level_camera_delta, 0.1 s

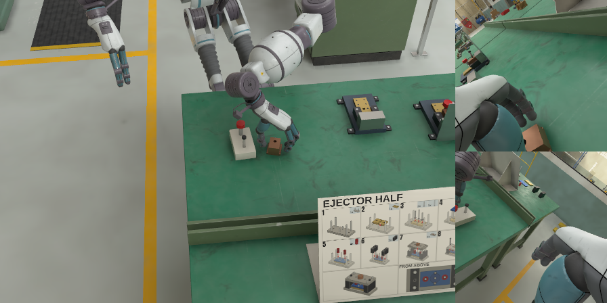R -377 1062 1405, 0 100 0, 39 0 -92, 119, tips 21 -14 152, 30 130 154, 6 130 155. L 129 1289 1270, 0 100 0, -98 0 17, 58, tips 21 -19 153, 34 -97 155, 9 -97 154. Base. Camera 1326, -2 72 69, 100 2 0

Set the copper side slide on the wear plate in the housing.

R500500500 L500508500500500500499t500500500i500500500m500500500
